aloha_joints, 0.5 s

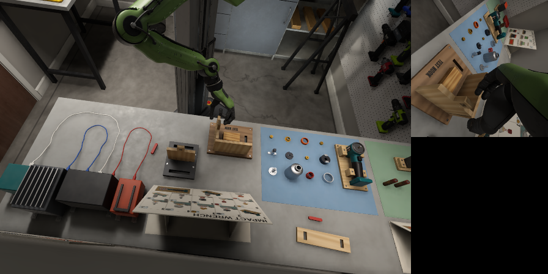R joints -48 76 131 -50 36, 326 -381 178, 12 -50 -86, 90 42 -12, 45, tips 15 17 124, 24 77 125, 6 77 126, -10 40 66. Torso joints 926. Base. Camera 543 -840 940, -24 41 -88, 78 62 7
[-0.834, 1.322, 2.291, -0.870, 0.626, 0.47, 0.015, 0.017, 0.124, 0.024, 0.077, 0.125, 0.006, 0.077, 0.126, -0.010, 0.040, 0.066, 0.926, 0.000, 0.000, 0.000]

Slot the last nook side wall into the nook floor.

[-0.848, 1.338, 2.383, -1.261, 0.884, 0.47, 0.015, 0.017, 0.124, 0.024, 0.077, 0.125, 0.006, 0.076, 0.125, -0.010, 0.040, 0.066, 0.926, 0.000, 0.000, 0.000]
